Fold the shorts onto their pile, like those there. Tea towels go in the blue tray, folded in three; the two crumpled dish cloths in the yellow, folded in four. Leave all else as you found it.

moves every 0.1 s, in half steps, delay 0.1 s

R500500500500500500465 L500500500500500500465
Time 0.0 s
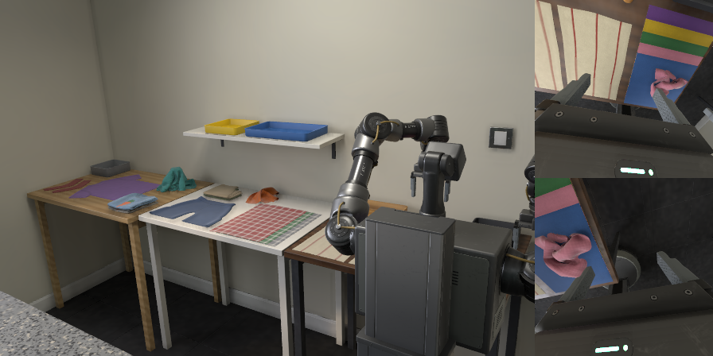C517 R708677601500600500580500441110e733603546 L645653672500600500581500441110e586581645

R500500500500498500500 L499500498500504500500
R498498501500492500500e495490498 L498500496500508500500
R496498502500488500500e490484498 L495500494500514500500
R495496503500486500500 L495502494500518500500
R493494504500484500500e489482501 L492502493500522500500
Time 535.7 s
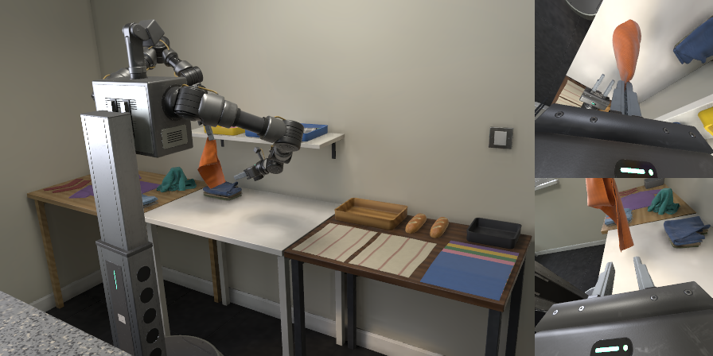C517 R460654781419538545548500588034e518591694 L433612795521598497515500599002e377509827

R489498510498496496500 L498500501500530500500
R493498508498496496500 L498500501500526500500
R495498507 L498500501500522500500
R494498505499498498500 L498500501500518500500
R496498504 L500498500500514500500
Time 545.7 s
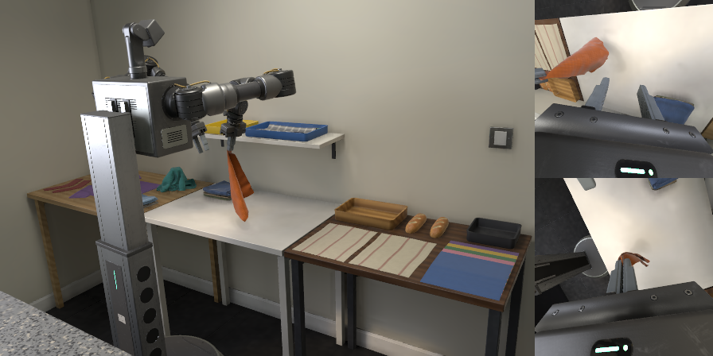C517 R454621779478595524572499570002e514545723 L421628803532592479437537569050e354531846

R498488501491494491500 L488512506483474497500
R498490501494494492500 L488512506482472496500
R500488500494496492500 L488512506482472496500
R500488500494496492500 L489512505482472496500
R500490500492496493500e482472518 L488512504483472497500
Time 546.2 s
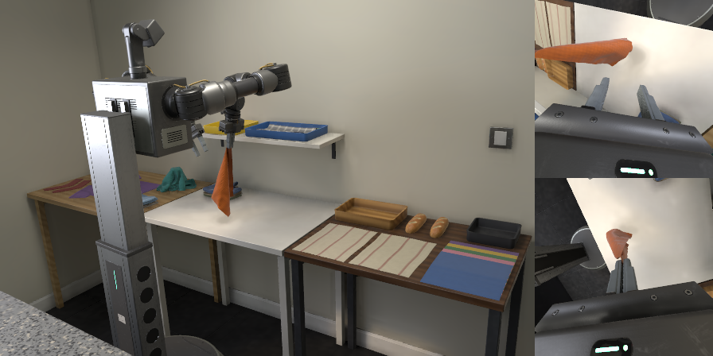C517 R454619779484597517569499572002e510540728 L419631805540588473426548546050e343539849

R500490500493496495500e482464513 L488512504481470498500
R500490500495496494500e479466515 L491514505480470497500
R500490500495496494500e479470515 L494514505482472496500
R500492500495496494500e480474514 L493514504482472496500
R500492500493496495500 L495514503483472497500
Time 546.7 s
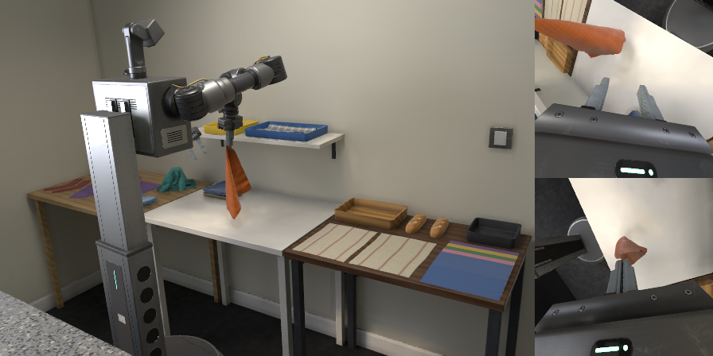C517 R454616779489599511567499575002e505532732 L416634806549582471419555519050e333547851

R502494499495496494500 L496516502483472497500
R500492500495496494500e481476512 L500514500480474497500
R500492500495496494500e479470511 L499516498479476497500
R500494500496498496500e478470509 L499516494474480497500e476530497
R500494500496498496500 L499518494471482497500e474532497
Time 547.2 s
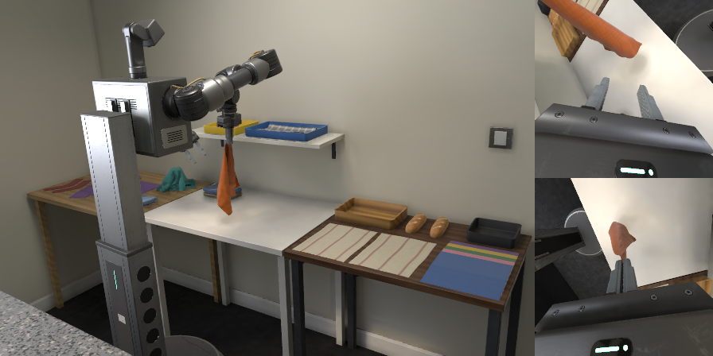C517 R454614779494600505564500577002e501527735 L416638806558576470419558491050e325555850

R500494500496498496500 L501522493469482496500e473538496
R500492500495498494500 L501524493469480496500e477542494
R500494500496498493500 L501524493466480495500
R502496499496498493500 L501528493466480495500
R500494500496498496500 L501526493466480495500
